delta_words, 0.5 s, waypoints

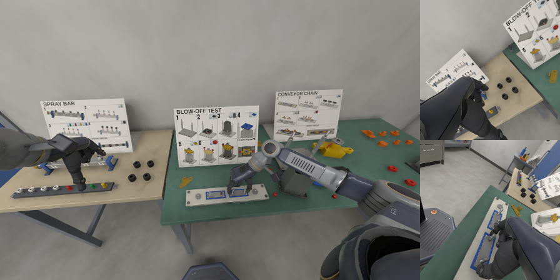R 125 576 301, 1 99 -17, -100 0 -9, 44, tips 15 6 125, 14 87 126, 6 44 74, -10 41 63, -22 39 59. L -335 330 243, 0 100 0, 11 0 -99, 72, tips 15 12 123, 16 -104 124, 6 -45 80, -10 -40 76, -21 -39 78. Base. Camera 608, 0 67 74, 100 0 0

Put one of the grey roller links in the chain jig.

R up 18 open 1t500500500i500500500m500500500r500500503l501501500 L right 0 tipaway 0 close 1t500500500i500498500m501501495r500500490l501500482 B500500500
